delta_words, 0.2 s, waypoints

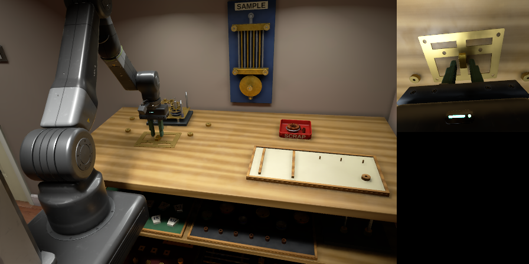R -215 562 1062, 0 100 -1, -98 0 20, 26. Base. Camera 592, -4 47 88, 100 8 0

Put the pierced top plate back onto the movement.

R left 1 down 12 tipaway 0 B500500500
